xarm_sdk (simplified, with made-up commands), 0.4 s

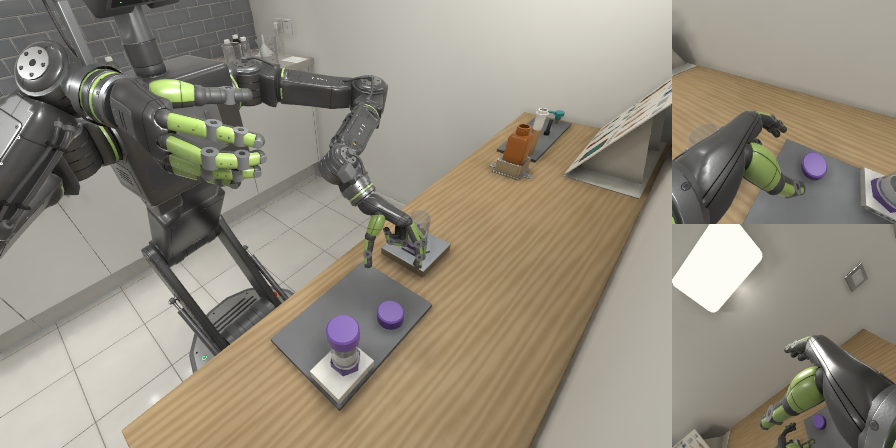R 498 -120 1315, 55 80 -22, 81 -58 -11, 96, tips 15 -12 123, 21 106 124, 4 106 125, -13 107 122, -28 104 102. L 578 80 966, 35 -48 -81, -80 -60 1, 81, tips 15 1 125, 24 -95 125, 7 -95 126, -10 -41 66, -22 -39 59. Base. Camera 801 -327 1452, -51 57 -64, 78 63 -7
right.set_servo_cartesian([498.2, -120.3, 1314.8, -153.4, -76.1, 28.2])
right.set_gripper_position(850)
right.move_thumb(14.9, -12.1, 123.1)
right.move_index(21.1, 105.6, 124.2)
right.move_middle(4.0, 106.3, 125.3)
right.move_ring(-12.5, 106.7, 121.6)
right.move_little(-28.1, 104.4, 102.2)
left.set_servo_cartesian([578.1, 80.1, 966.5, 179.3, -36.2, -53.0])
left.set_gripper_position(717)
left.move_thumb(15.5, 1.2, 124.6)
left.move_index(23.9, -94.7, 125.4)
left.move_middle(6.9, -94.9, 125.6)
left.move_ring(-9.8, -40.9, 65.8)
left.move_little(-21.6, -39.0, 59.2)
base.move(0.0, 0.0, 0.0)

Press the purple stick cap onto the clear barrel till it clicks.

right.set_servo_cartesian([498.6, -120.7, 1314.0, -153.6, -76.0, 28.4])
right.move_thumb(14.9, -12.0, 123.1)
left.set_servo_cartesian([596.2, 47.0, 925.5, 179.2, -36.1, -52.9])
left.set_gripper_position(721)
left.move_thumb(15.5, 1.1, 124.7)
left.move_index(23.8, -95.4, 125.3)
left.move_middle(6.8, -95.9, 125.3)
left.move_ring(-9.9, -40.1, 65.8)
left.move_little(-21.5, -39.1, 59.6)
base.move(0.1, 0.0, 0.0)
